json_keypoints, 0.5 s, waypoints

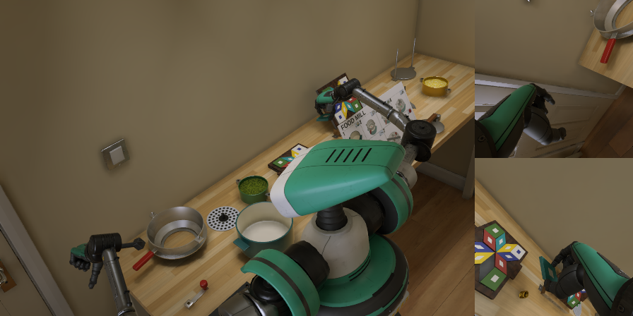R 541 -618 216, 13 -24 -96, 99 4 12, 18, tips 16 24 124, 16 68 125, 7 45 63, -10 42 56, -22 42 51. L 539 469 245, 12 44 -89, -97 25 0, 36, tips 15 -12 124, 15 -81 126, 6 -44 74, -10 -40 66, -21 -39 60. Base. Camera -441 658 1245, 62 -50 -60, -69 -72 -12
{"right": {"points": [525.0, -589.0, 331.1, 522.1, -618.4, 213.3, 559.3, -616.7, 217.9], "thumb": [15.5, 24.2, 124.2], "index": [15.5, 68.2, 125.0], "middle": [6.6, 45.2, 62.5], "ring": [-10.1, 42.1, 56.1], "little": [-21.9, 41.7, 50.8]}, "left": {"points": [525.1, 416.4, 352.5, 512.1, 475.9, 245.4, 565.9, 461.8, 245.5], "thumb": [15.1, -11.8, 124.4], "index": [15.1, -81.3, 125.7], "middle": [6.4, -43.6, 74.1], "ring": [-9.8, -39.8, 66.0], "little": [-21.3, -38.7, 59.6]}, "base": [0.0, 0.0, 0.000]}

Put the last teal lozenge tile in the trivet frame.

{"right": {"points": [523.8, -590.5, 330.5, 528.9, -619.4, 213.7, 550.5, -618.4, 216.4], "thumb": [16.5, 38.0, 121.1], "index": [17.2, 55.1, 121.8], "middle": [6.6, 45.2, 62.4], "ring": [-9.6, 40.9, 57.2], "little": [-21.6, 41.8, 50.6]}, "left": {"points": [523.5, 415.5, 353.8, 511.0, 475.0, 246.7, 564.9, 460.4, 246.8], "thumb": [14.9, -11.3, 124.4], "index": [15.2, -81.4, 125.7], "middle": [6.4, -43.6, 74.2], "ring": [-9.8, -39.9, 66.2], "little": [-20.8, -38.8, 59.0]}, "base": [11.1, 36.7, -0.018]}
